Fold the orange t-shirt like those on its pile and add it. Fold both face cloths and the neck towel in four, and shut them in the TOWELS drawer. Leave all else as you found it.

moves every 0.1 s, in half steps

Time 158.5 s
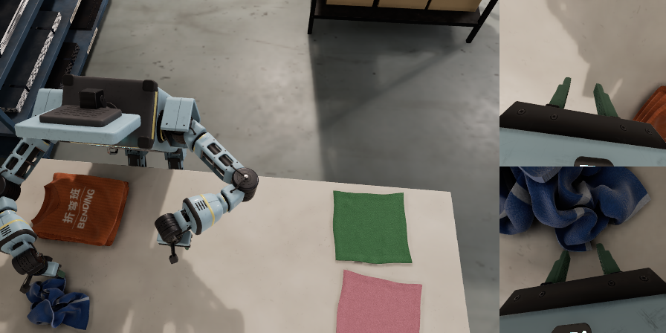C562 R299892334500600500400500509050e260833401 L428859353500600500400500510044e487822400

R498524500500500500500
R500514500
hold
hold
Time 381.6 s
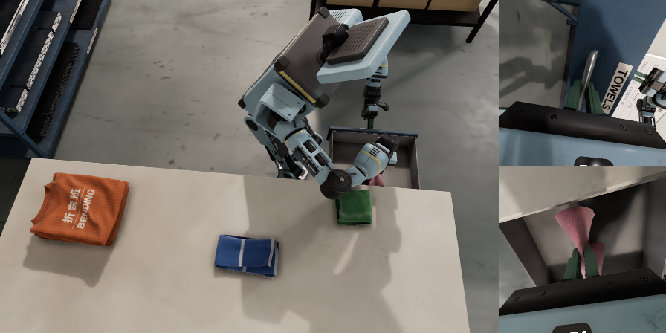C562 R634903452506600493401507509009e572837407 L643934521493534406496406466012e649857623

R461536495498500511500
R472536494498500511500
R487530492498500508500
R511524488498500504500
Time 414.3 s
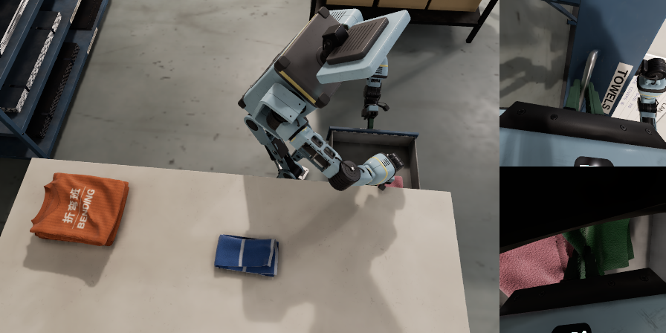C562 R633933447476597494403477510009e583846420 L643934521493534406496406466012e649857623

R512504499501500512500
R508504502501500509500
hold
hold
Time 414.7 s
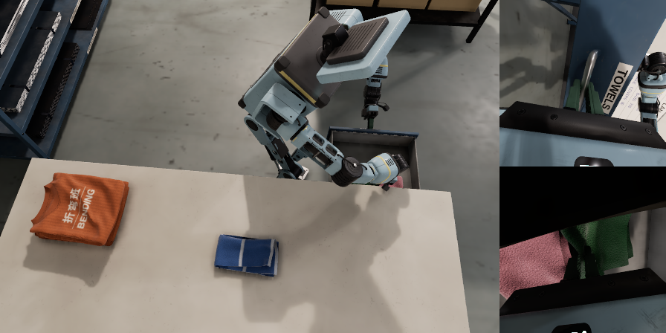C562 R635934447471596494405472510009e586847425 L643934521493534406496406466012e649857623

hold
R502500499499500503507
hold
R501498502500500500513
R503496501
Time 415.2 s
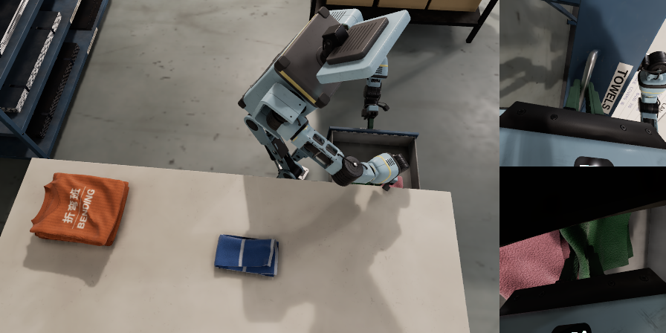C562 R635934447470595494405471510023e586847425 L643934521493534406496406466012e649857624

R508482497500500500516
R516462499
R516442502499500496505
R506428506499500491500
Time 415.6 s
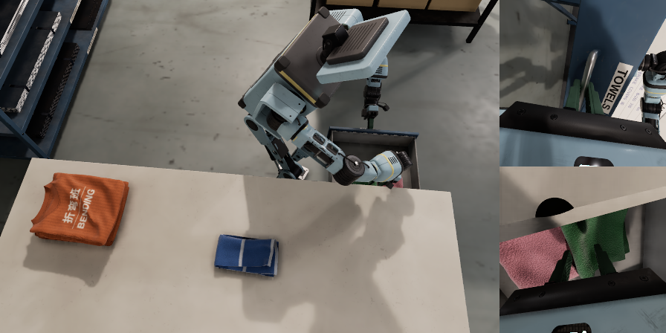C562 R637926447472596494404472510042e587843424 L643934521493534406496406466012e649857623

R498418504499500488500
R493416504498500487500
R491414504498500487504
R488410501498500487500e477440462
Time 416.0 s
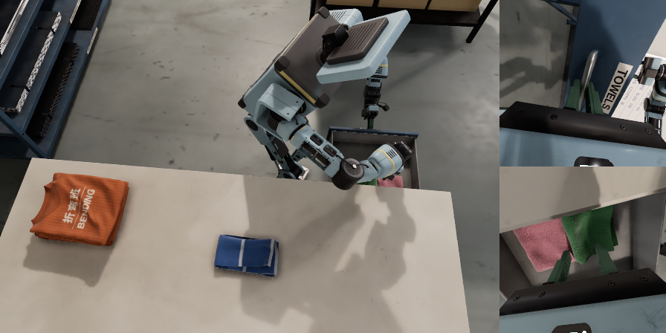C562 R636908448482598493402482510046e582832414 L643934521493534406496406466012e649857623

R486408500501500487500
R483414499501500487500
R481424496499500488503
R478438493499500491500
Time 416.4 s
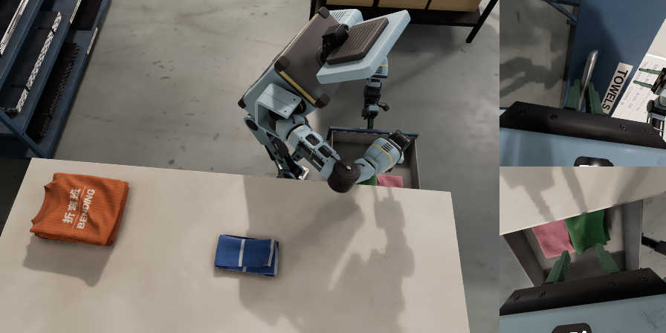C562 R633889448492599492401493510049e576820407 L643934521493534406496406466012e649857624

R475450483501500494500
R470456469502500496500
R464460452
R458464439502500499500
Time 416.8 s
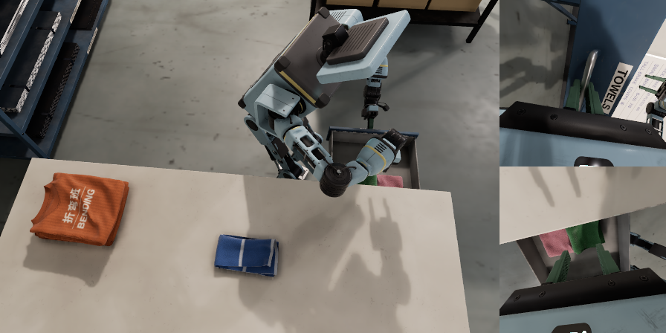C562 R626879441496600493401496510049e566815400 L643934521493534406496406466012e649857624

R456466430502500499500
R454470423502500499500e418482463
R450472418503500498503e414484468
R448476414e412490472
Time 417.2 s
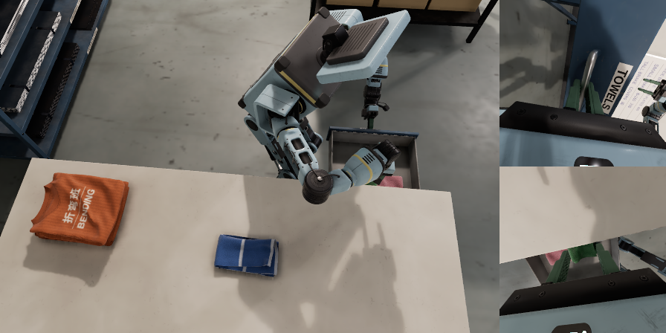C562 R616872424498600495400498509050e548812392 L643934521493534406496406466012e649857623

R447480420501500497500
R448486424501500497500
R448488432
R445494435502500499500
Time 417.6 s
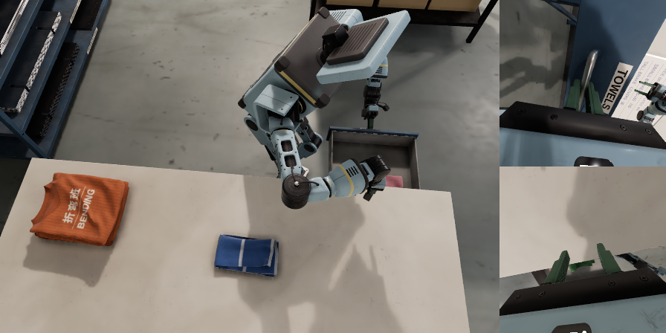C562 R604868408499600496400500509052e530812388 L643934521493534406496406466012e649857624

R443494439501500497500
R441496440501500497500
R440496441501500497500
R439496440501500497500e426502508
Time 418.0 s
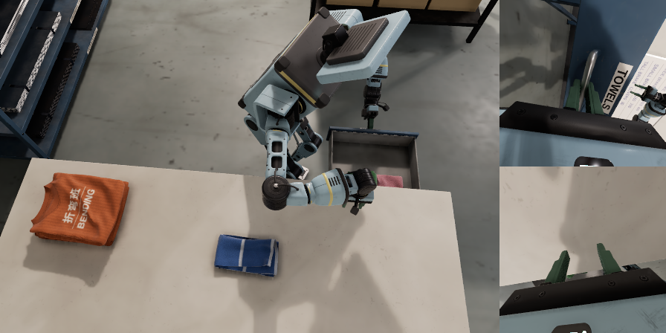C562 R591867395502600496400502509052e513814388 L643934521493534406496406466012e649857624

R436496439501500497500
R434496440502500496500
R430498441
R429496444501500497500
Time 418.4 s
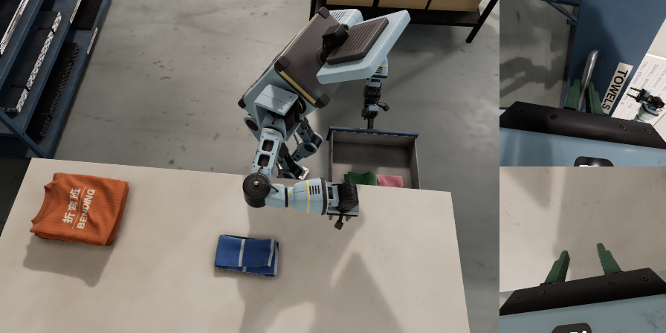C562 R577866381504600497401504509052e497816391 L643934521493534406496406466012e649857624

R429496446501500497500
R430498448501500497500
R429498451501500497500
R427498455501500497500
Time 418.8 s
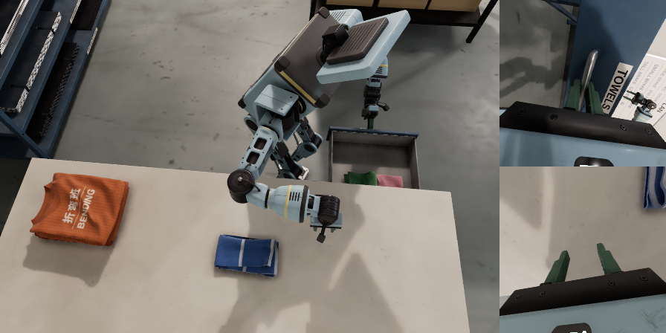C562 R561866370507600498401507509052e484818397 L643934521493534406496406466012e649857624

R426498460501500497500
R426498465501500497500
R425498470501500497500
R424500476501500497500e456516531 Le500500500
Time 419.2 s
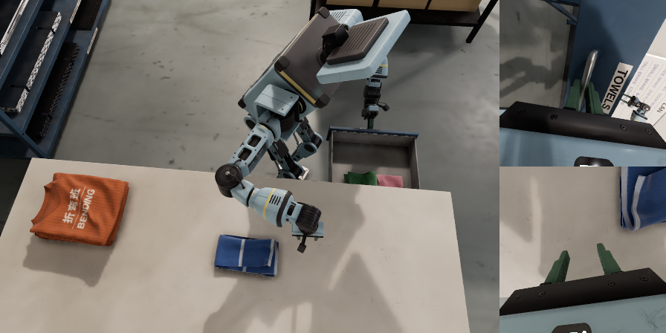C562 R545865362509600499401509509052e474819403 L643934521493534406496406466012e649857624

R426500479501500497500
R427502484501500497500
R424504486501500497500
R424504486498500497500
